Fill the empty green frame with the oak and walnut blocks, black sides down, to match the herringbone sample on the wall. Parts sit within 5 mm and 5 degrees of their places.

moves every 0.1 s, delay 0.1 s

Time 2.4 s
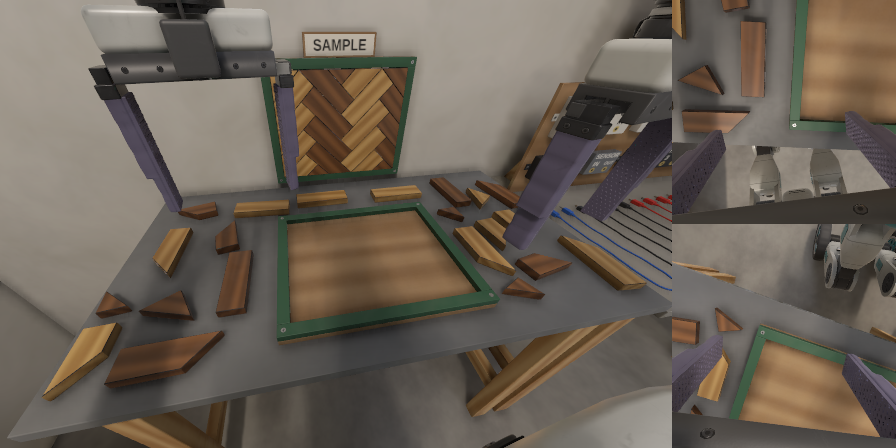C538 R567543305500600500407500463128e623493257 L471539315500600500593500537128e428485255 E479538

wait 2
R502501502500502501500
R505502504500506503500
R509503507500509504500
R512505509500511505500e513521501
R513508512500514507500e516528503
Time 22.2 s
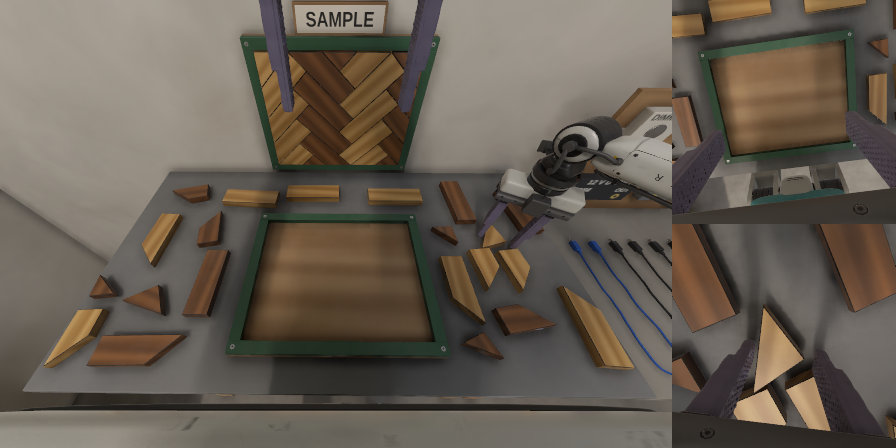C551 R600619335500600500587500452062e628544266 L506534324500600500600500500128e443481284 E500552

R498499501500500500460 L500500500500500500460
R499499500500500500460
R500500500500500500460 L500500500500500500460
R500498500500500500490 L499501501500500500460
R500487500500499500490 L491509505500501500477
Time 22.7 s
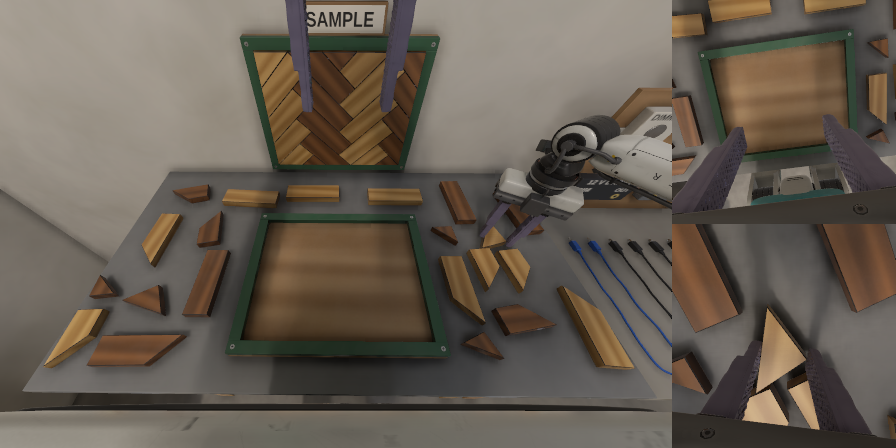C551 R600619335500600500587500451048e628544266 L505534324500600500600500500071e443481284 E500552

R498475501500499500490 L482518510500502500500
R490468502 L471528516500503500500
R482468503499498500500 L464536520500504500500
R476479504499485500500 L462539521500504500500e468516507
R471492505500470500500 L461540521500504500500e471516506
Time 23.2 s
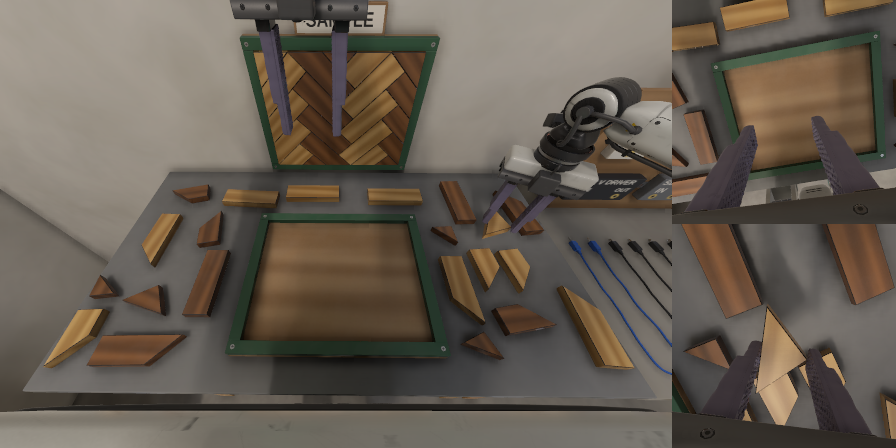C551 R594605336500600500590500456048e628541268 L492548332500600500600500495059e433486288 E500552

R459499507500461500500 L461539522500505500500e472519506
R447501510500458500500 L461539522500505500500e475521505
R441501511500456500500e471499532 L461539522500504500500e477521504
R440500511500456501500 L461540522500504500500
R440500511500456501500 L461539522501504500500
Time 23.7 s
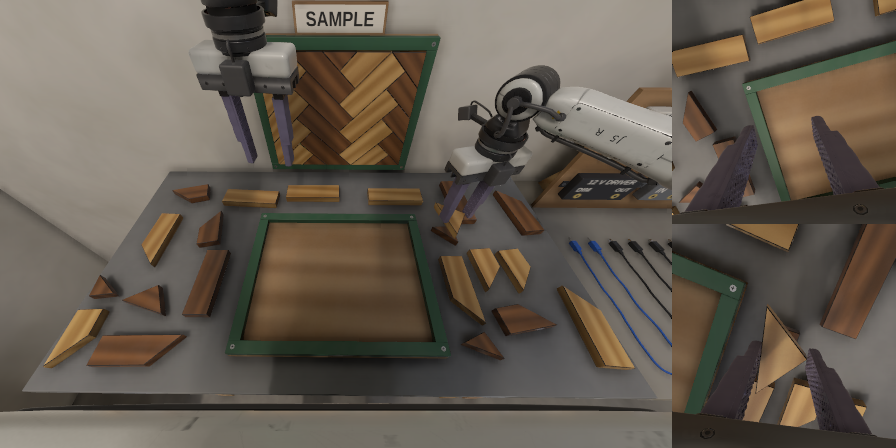C551 R568605341501600500595499531048e617541281 L470570343501600499599499486059e418497291 E500552

R440501510500456501500 L461539521501504501500
R440501510501456501500 L460539521500504501500
R441501511501456501500 L461539522500504500500e490522503
R443500511501456501500 L461539522501505500500e492521503
R447500509500456500500 L461539522501506500500e494524504
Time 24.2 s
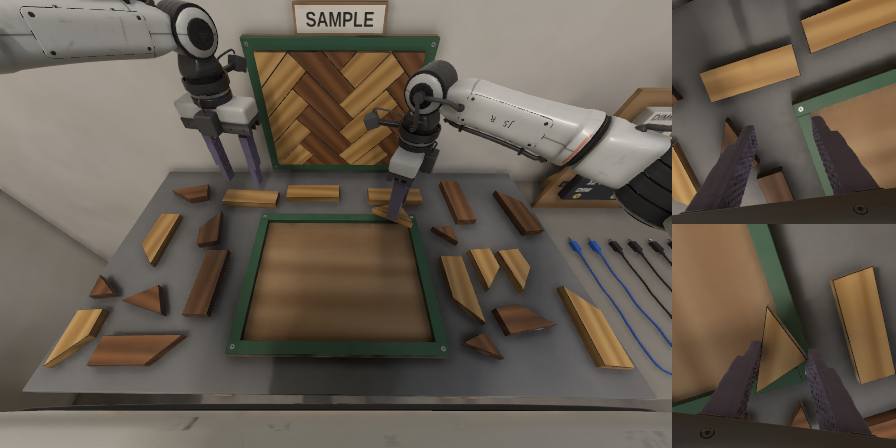C551 R532605347500600500532500595048e589540299 L446594357500600499597500477059e409513293 E500552

R457501507501457500500 L462539522501505500500
R464501507501459501500 L463537521501503501500
R459503508500465501500 L471529516501502501500
R450505509500472500500 L481520511501502500500
R455505508501479500500 L490510507
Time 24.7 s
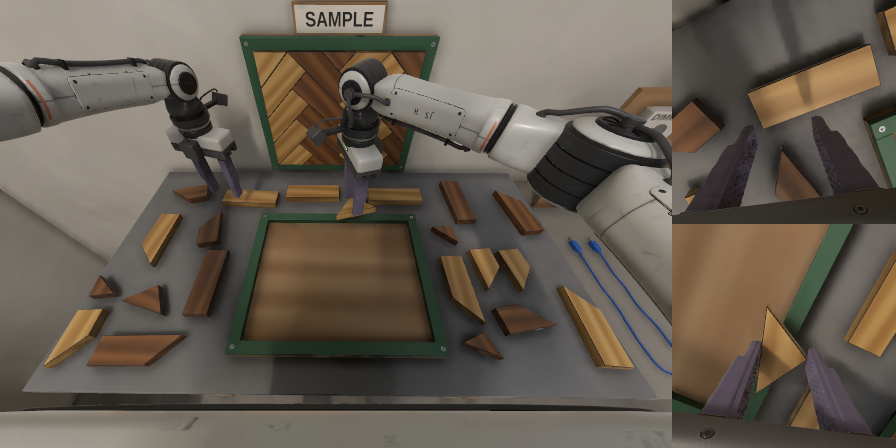C551 R510606351500600499467501594048e571540303 L430611366500600499596500471059e408525296 E500552

R468504505501485500500
R484502503501492501500 L501499500
hold
hold
hold
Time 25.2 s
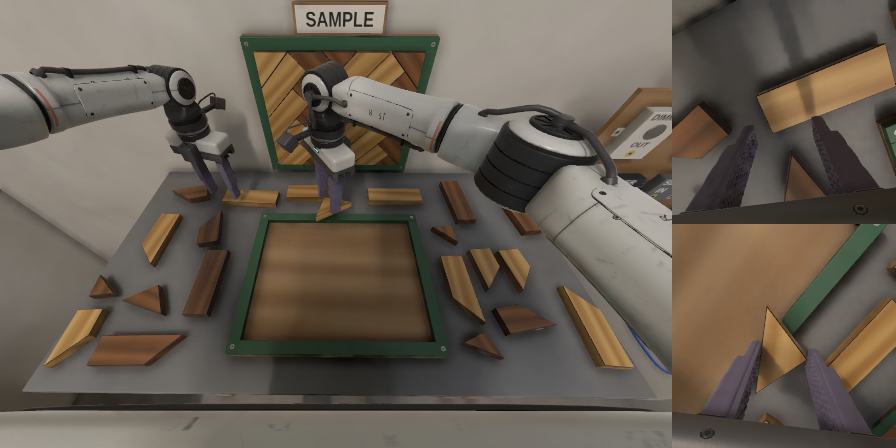C551 R498608353500600500450500586048e555539303 L428612367500600500595500470059e409527296 E500552

B500500501
B499500510
B496500527
R498500499 L498500500 B494500545
L497499499 B493500556
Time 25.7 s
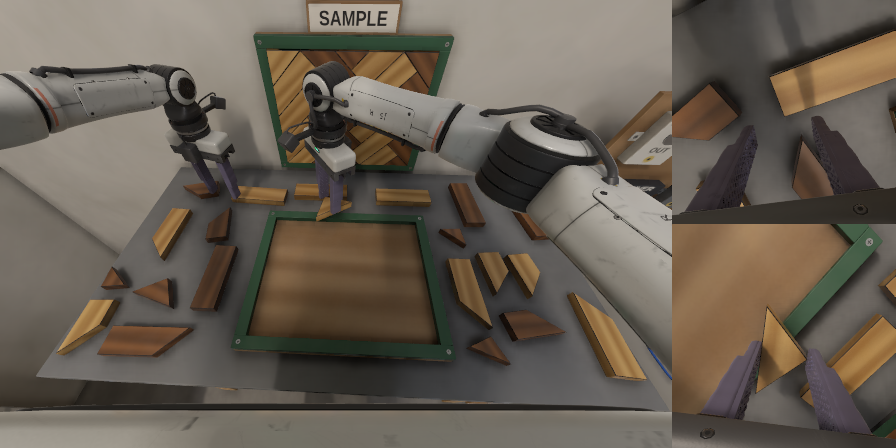C551 R498608353499600500450500586048e554539303 L428612367500600500595500470059e408527296 E500552

B492499559
R500500501 B493499555
B494500544
B496500528
R502500501 L501501501
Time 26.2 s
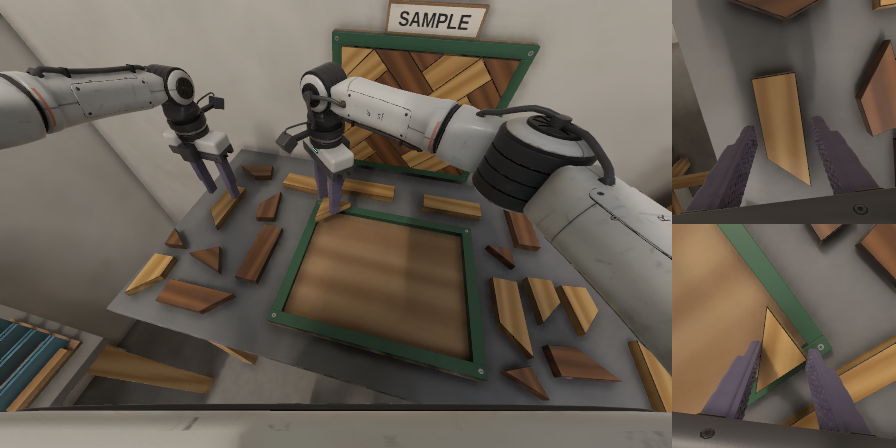C551 R498608353500600500450500586048e555539303 L428612367500600500595500470059e409527297 E500552

R503500500 L503500501
hold
hold
hold
hold
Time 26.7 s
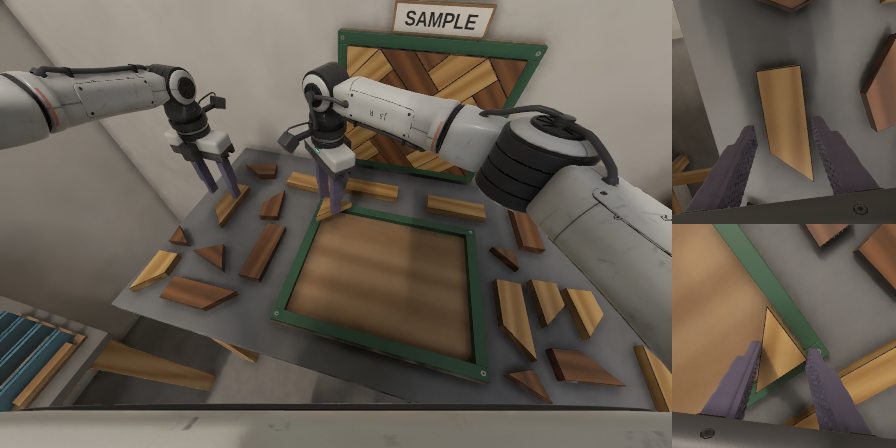C551 R498608353500600500450500587048e555539303 L428612367500600500595500470059e409527296 E500552

hold
R501505501
R503510501 L500501500
R502512501 L502506500
R501510501 L503511501500501500500
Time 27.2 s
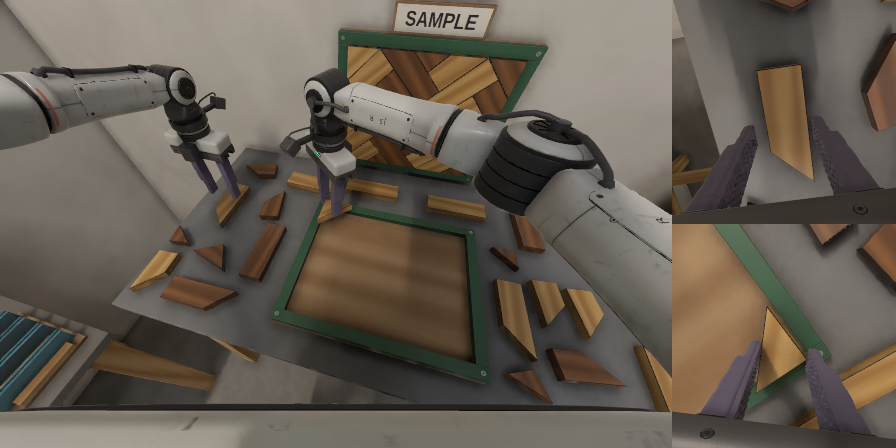C551 R499611353500600500450500587048e555541303 L428612367500600500595500470059e409527296 E500552

R499510501 L502513501
R499510501 L501513500
R499509501 L500510500
R499506501500500500510 L500507500500500500460
R499503501500500500507 L500503500500500500460
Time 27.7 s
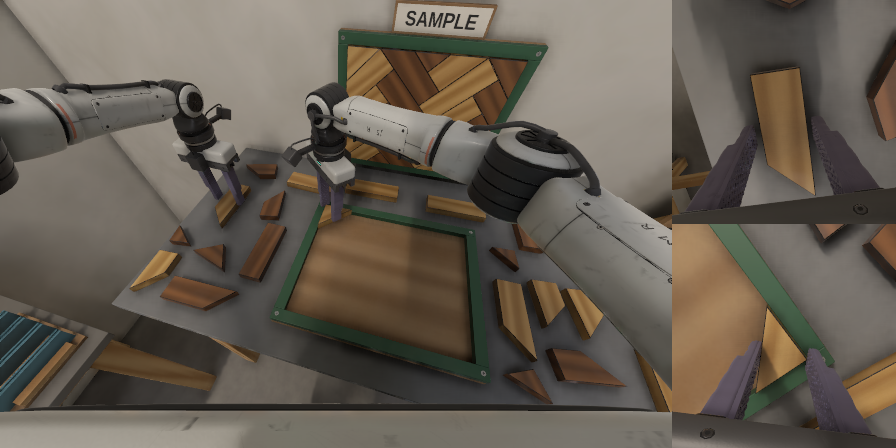C551 R499616354500600500450500587048e553543303 L429619367500600500595500469059e410531297 E500552

L500501500500500500460
hold
L500500500500500500460
L500500500500500500490
R501497500 L500498500500500500490
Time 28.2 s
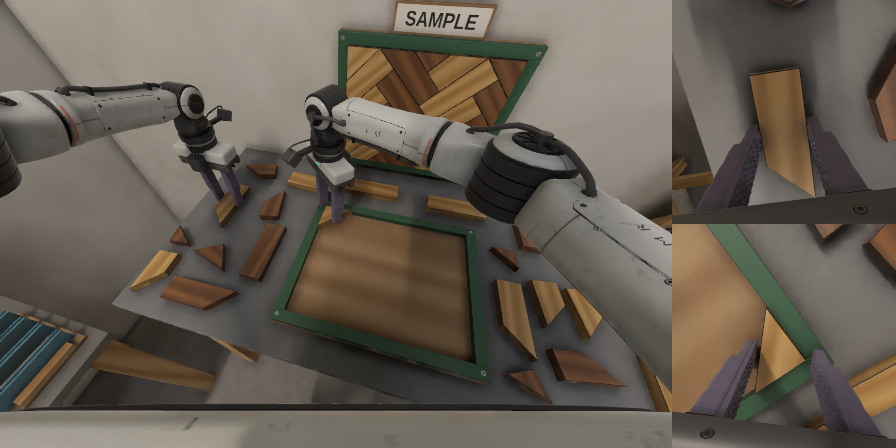C551 R499616354500600500450500586058e553544303 L429619367500600500595500469048e410531297 E500552

R502487499 L500487500500500500490
R505477497500501500504 L502474500
R514478490500506500500 L509467497
R523487483500512500500 L520468493500501500500e499478497
R536494475500519500500 L535479487500509500500e503480499
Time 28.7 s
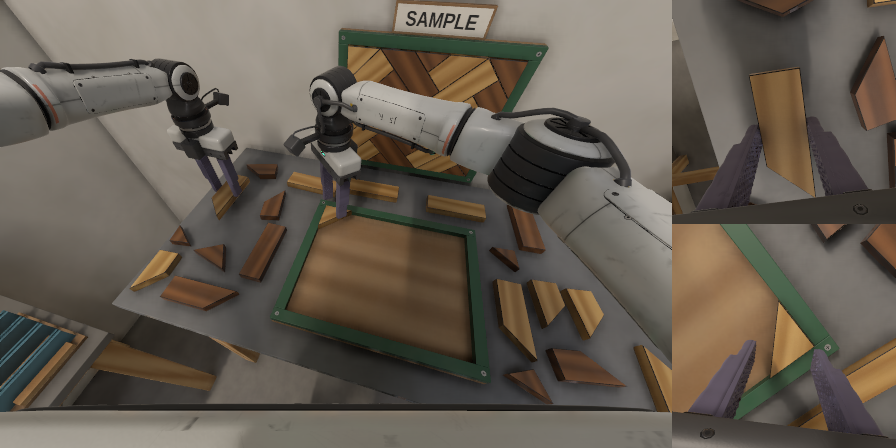C551 R505608350500600501458499591059e564540303 L434607366500600501595500469048e409523296 E500552

R546498467500523500500 L548492482499517500500
R551501464499525500500 L555499480499519500500
R551501464498525500500 L558500480500518500500
R551501463498525500500 L558501480500517500500e522494507
R551501463499525500500 L558501479500518499500e525495508
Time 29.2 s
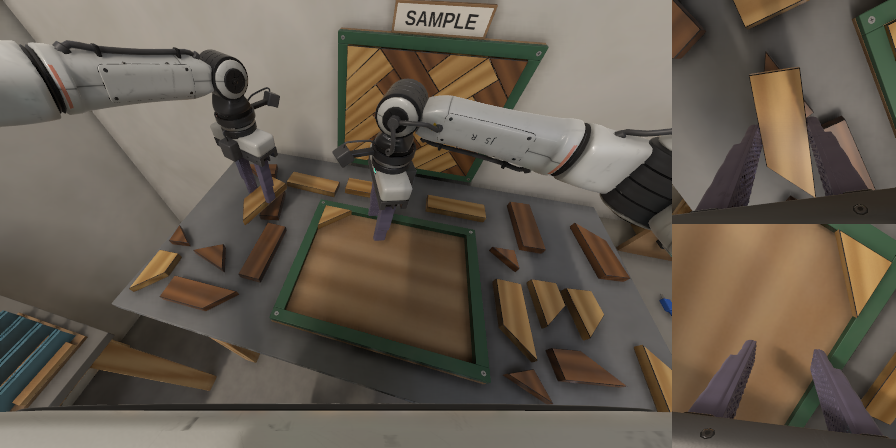C551 R528607333500600501498499600059e591541298 L460605356500600500582500442048e414520297 E500552

R552501463499525500500 L558501479500521499500e527498508
R551501463498525499500 L558502479500523500500e531501508
R551502463498526499500 L558504480500518500500e535502507
R551502464499526500500 L555507481500512499500e536504506
R551501464499525500500 L544507484500508499500
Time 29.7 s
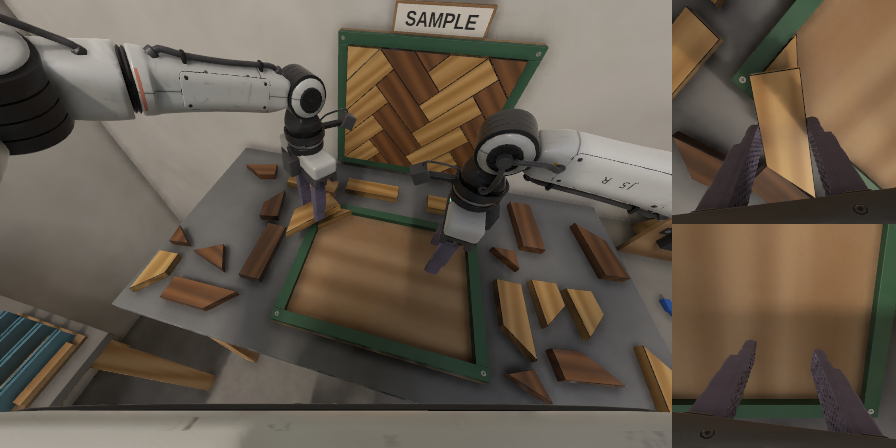C551 R556607313500600501544499590059e619541278 L492606345500600500556500417048e431519302 E500552

R551501463498525500500 L530506489500506499500
R550501464499525500500 L515504495
R550501464499525499500 L504501499500501500500
R550500464499525499500 L500499500
R551500464499525500500
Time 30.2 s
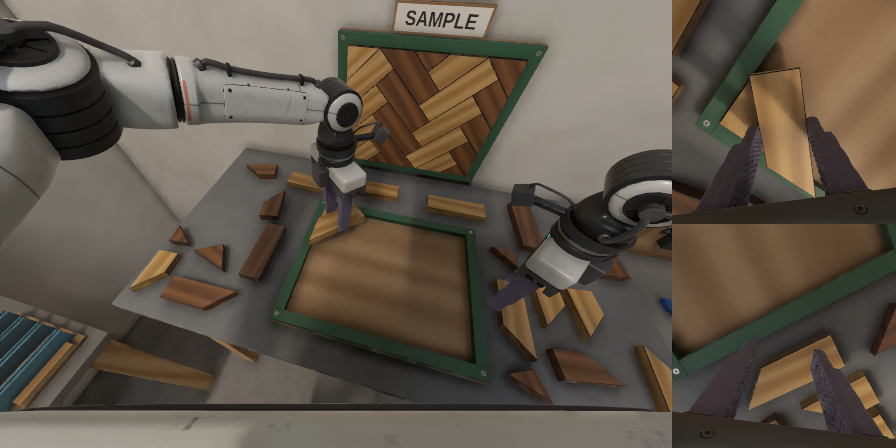C551 R587608291500600501583499555059e639535237 L503609341500600500550500413048e441521303 E500552

R551501464499525500500
R550501464499525499500
R550500464499525499500e489484437
R549500465499525500500e485487441
R544501469500528500500
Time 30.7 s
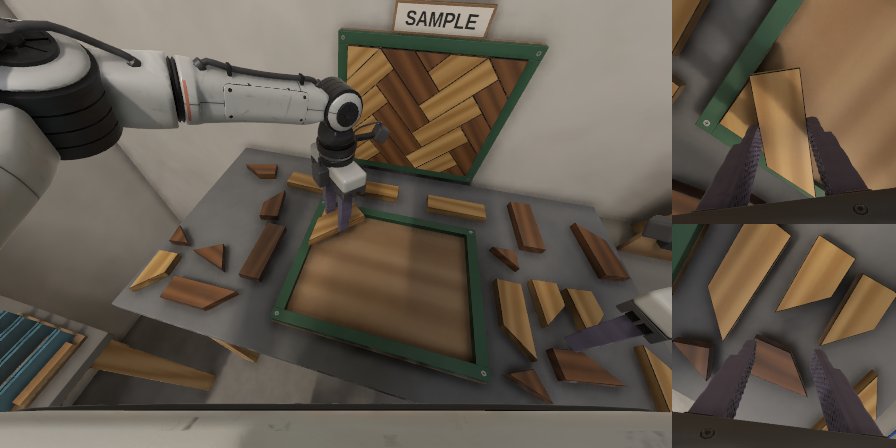C551 R614608272500600500600500510059e636526201 L503609341500600500550500413048e441521303 E500552

R540502471500530499500
R542505470499524499500
R545508469499516500500e484495472
R538509473500511500500
R526507481500508499500
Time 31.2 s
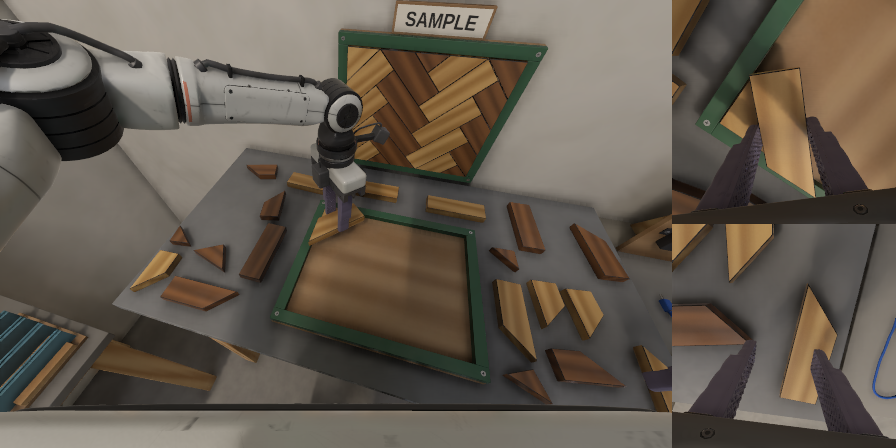C551 R637611255499600500595501470059e627521184 L503609341500600500550500413048e441521303 E500552

R513504491500504499500
R504501497
hold
hold
L499504499
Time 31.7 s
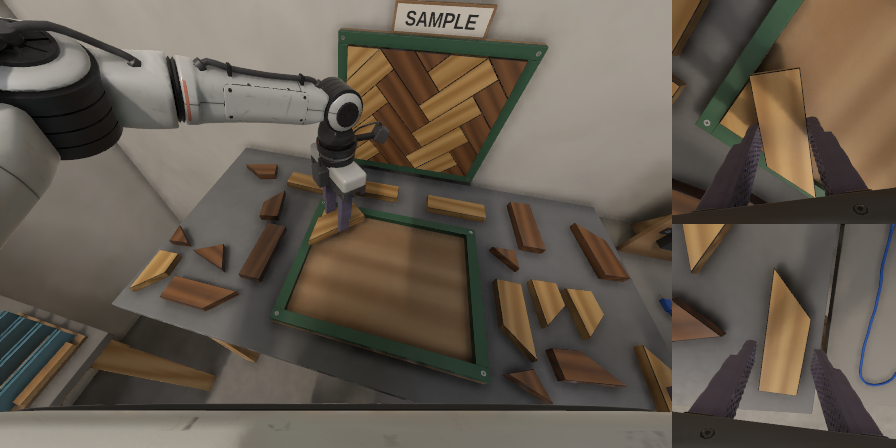C551 R640612253500600500594500467059e626521183 L503609341500600500550500413048e441521303 E500552

R500501501 L499507499
R501506500 L499509499
R501510499 L500510500
R501512500 L500510500502500501500
R501512500 L500508501505501503500
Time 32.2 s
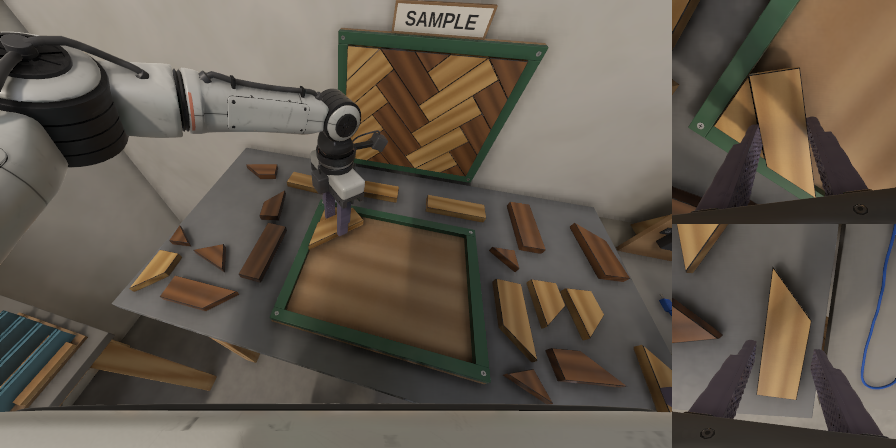C551 R641615253500600500594500467059e626521183 L502613341500600500550500413048e441523303 E500552

R500510500 L500506500506500503500
R500507500500500500460 L500504500505500503510
R500504500500500500460 L500502500503500502506
R500501500500500500460
hold
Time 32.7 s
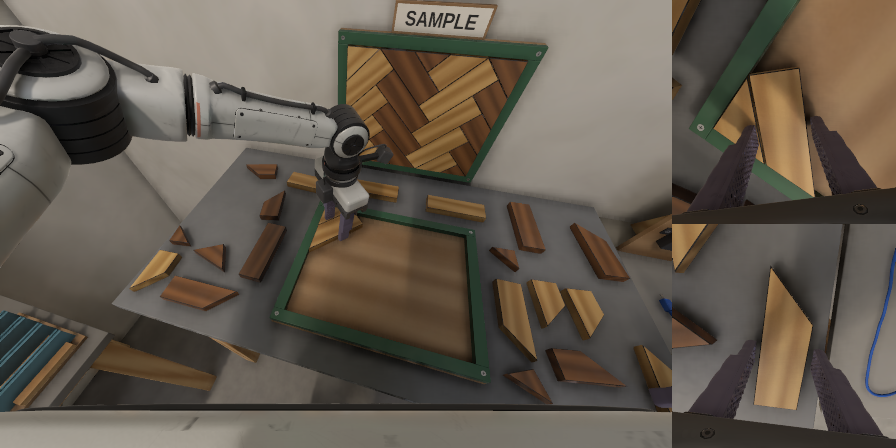C551 R641619253500600500594500467049e628521185 L502616341495600509549510413054e443522303 E500552

R500499500500500500460
R500499500500500500490
R500497500500500500490
R500486500500500500490e497500496 L498500502
R498474501e495500493 L497498504
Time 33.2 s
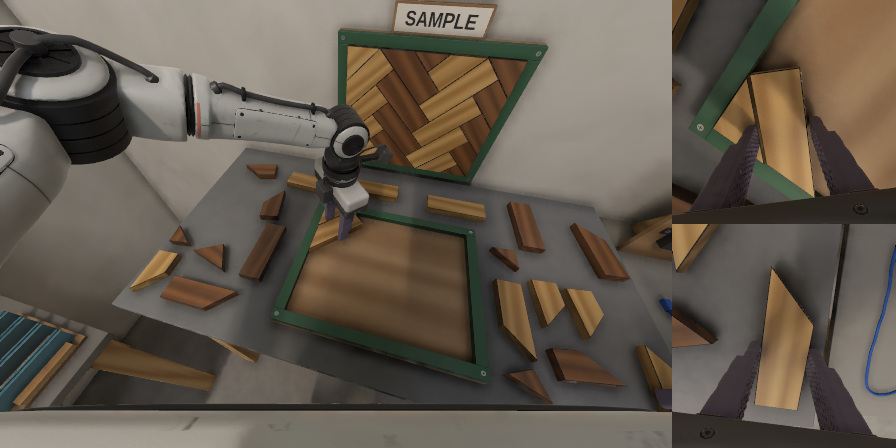C551 R641618253500600500594500467049e627521185 L502616341495600508549510413054e443522303 E500552

R490468506e496497494 L496487502497500498500
R481469512500498500500e500498501 L493476497494499496505
R470480518499486500500e507501511 L478480493494495496500e473488497
R461493524499475500500e514504521 L461489489496490497500e460487494
R454500530500472500500e519507531 L448496487498487499500e450489489
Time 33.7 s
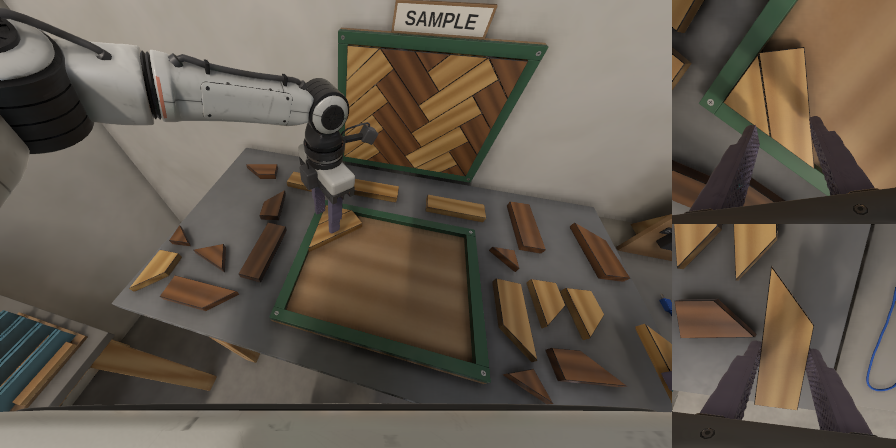C551 R628604261501600500599499486049e629521188 L492608339500600501556501417059e430518302 E500552

R448501533500473500500e521510541 L441500485499485500500e447491485
R446501534500473500500e522513550 L439501484499485500500e447492480
R446501534500474501500 L438501484499485500500e448495476
R447501533500475501500 L438501485499485500500e450497472
R446500533500475501500 L438501485499485501500e454499469
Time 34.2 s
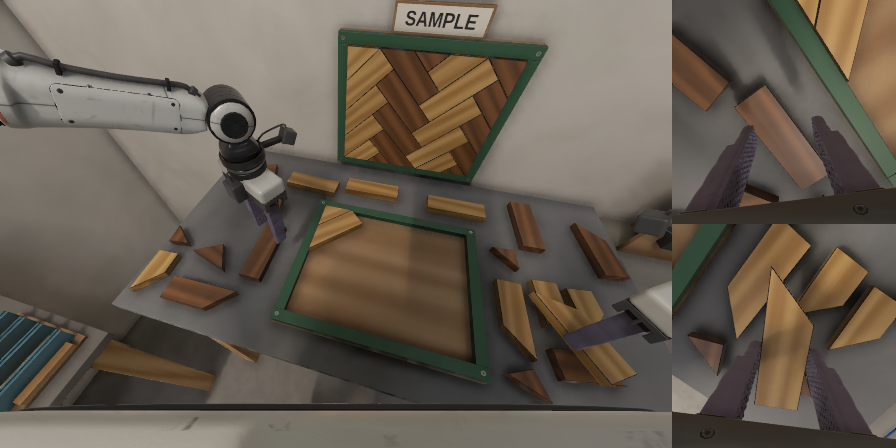C551 R602605277501600499595499532049e638527210 L462608331501600501575500434059e406514293 E500552

R445500532501474501500 L438501485499485501500e457501466
R445500530501473501500 L439501485499485501500e457508462
R443500527500472500500 L439501485500482501500e459516459
R442500526500470500500 L439502485500479501500e464515457
R441500525500470501500 L440505485499483500500e470519458
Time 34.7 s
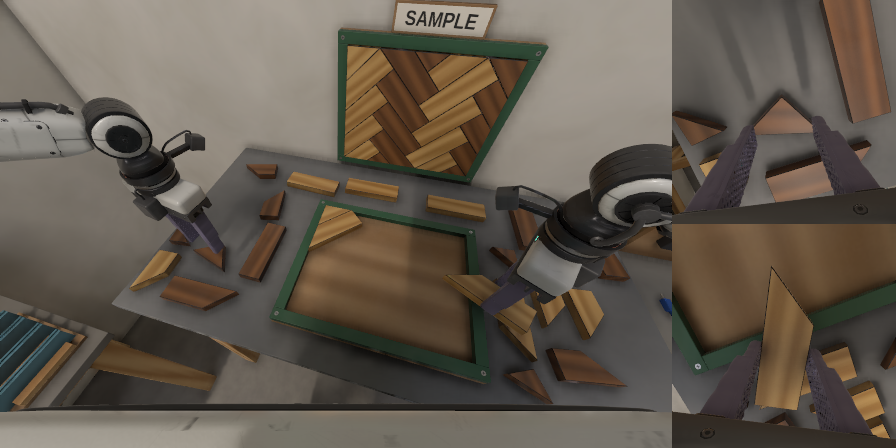C551 R568605295501600500562500579049e633540259 L425608322501600501594500465059e377519267 E500552

R441500524501471501500 L443508485499489500500e475520459
R441500523501471501500 L453510488499493501500
R441499523500471501500 L467508492500495501500
R441500524500472501500e448501544 L483505496
R442500523501471501500e447498537
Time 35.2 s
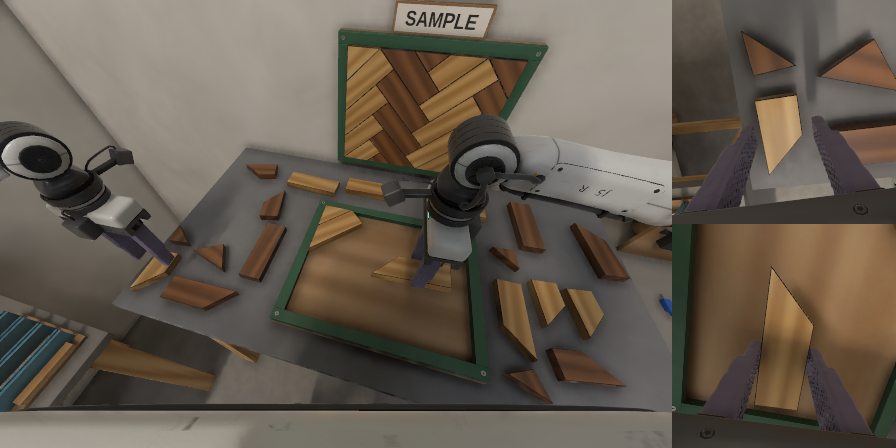C551 R539605307501600499516501599049e613544284 L404612316501600500598499478059e369526252 E500552

R447500521501467501500
R451501520501465501500
R449503522501472501500
R447506524501481501500
R456507521501486501500
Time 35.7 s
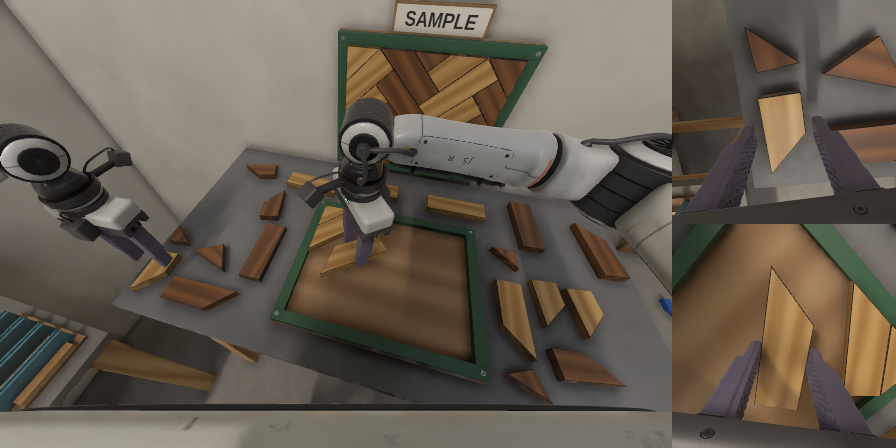C551 R509606319501600500461501592049e584544300 L403612316500600500598500478059e369526252 E500552

R470506515501490501500
R485504508
R496502503500499501500
hold
hold
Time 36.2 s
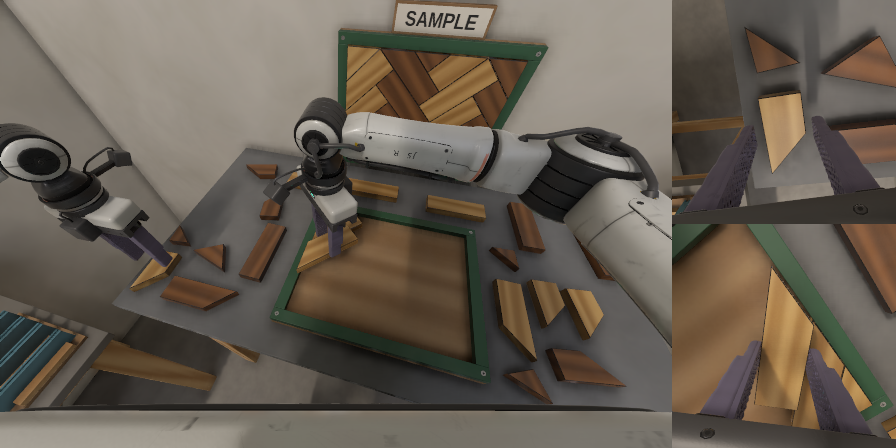C551 R498609324500600500450500587049e570544303 L403612316500600500598500478059e369526252 E500552

R500503500
R500506500
R500509500
R500510500501500500500
R500509500503500502500
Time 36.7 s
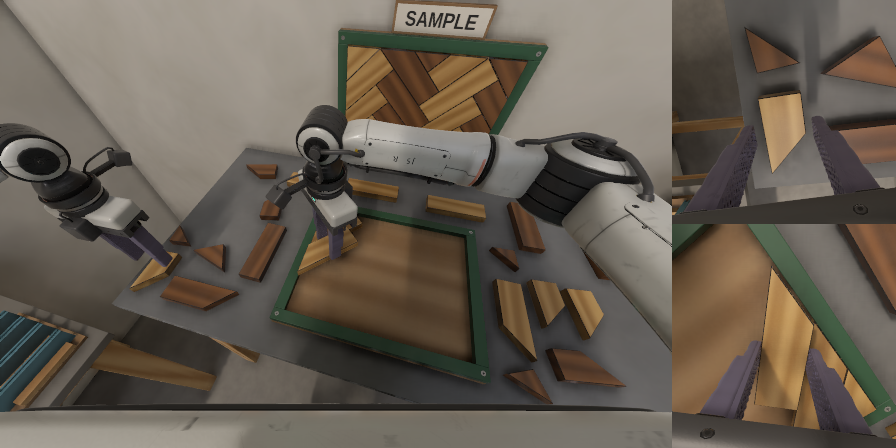C551 R498612324500600500450500587049e570545302 L403612316500600500598500478059e369526252 E500552

R500508500505500503500
R500507499505500503500
R499505499504500503510
R499502500503500502506
hold
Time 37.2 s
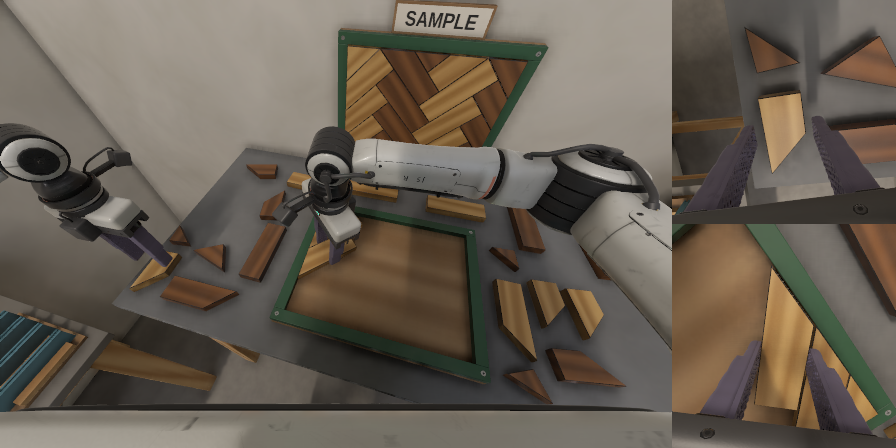C551 R498616324495600508450491586050e574548301 L403612316500600500598500478059e369526252 E500552

hold
hold
R499500502
R498498503
R501487501497500498500
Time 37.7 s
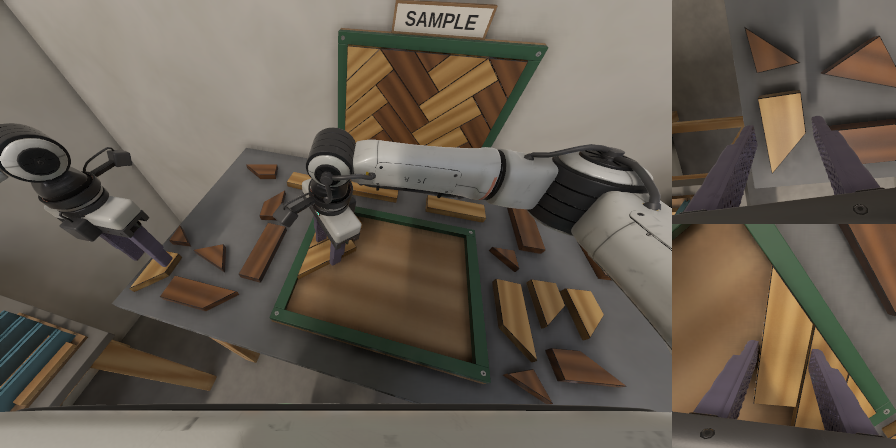C551 R498615325495599509450490586055e574548301 L403612316500600500598500478059e369526252 E500552

R507477498494500497505
R521480491494495497500
R538489486496490497500
R550496482498488498500
R556500480499487499500
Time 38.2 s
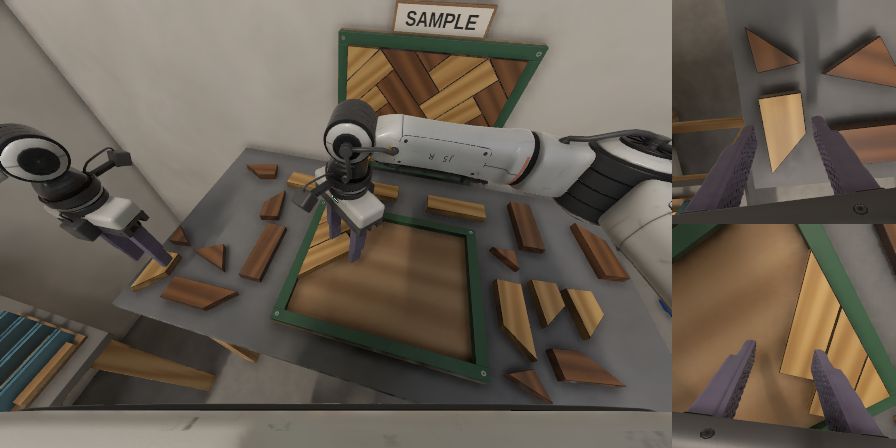C551 R512607319499600501440499580060e585543300 L403612316500600500598500478059e369526252 E500552

R558501479499486500500
R559501479499485500500
R559502479499485499500
R558502479499486499500
R558501479499486499500
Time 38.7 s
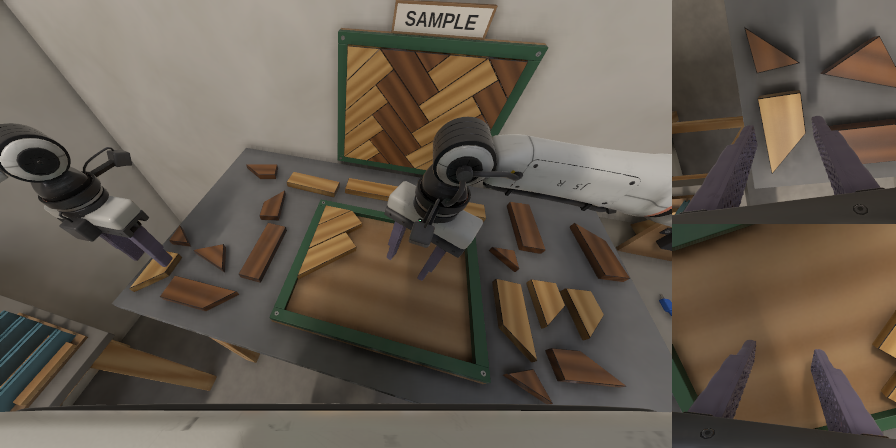C551 R544608308499600501421499561060e616542282 L403612316500600500598500478059e369526252 E500552

R559501479499485499500
R558502479499483499500
R557503479499481500500
R557506480500484500500
R554508481500489499500
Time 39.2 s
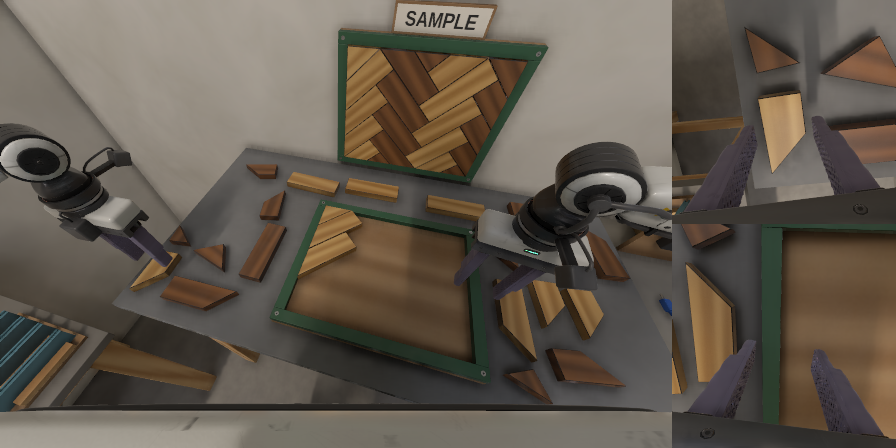C551 R573608298499600500407498535060e633539257 L403612316500600500598500478059e369526252 E500552

R544508485499493499500
R530508489499496499500
R516505494500498499500
hold
hold
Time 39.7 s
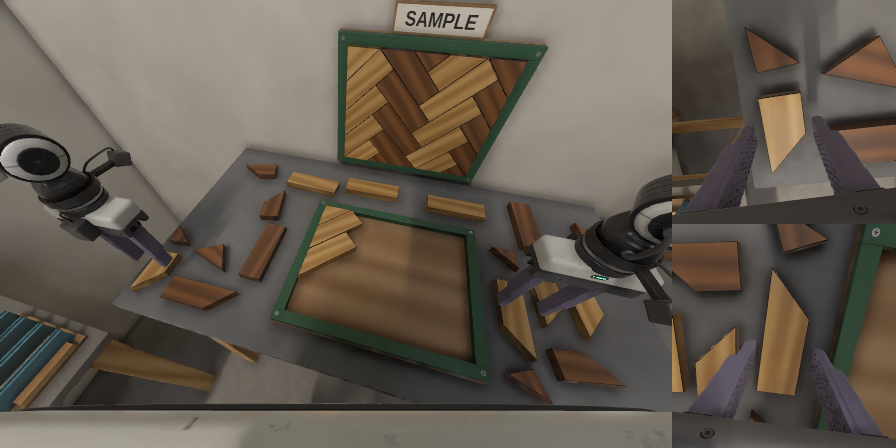C551 R590612292499600500403499526060e640535235 L403612316500600500598500478059e369526252 E500552

hold
R501505501
R501511500
R501513500
R501513500
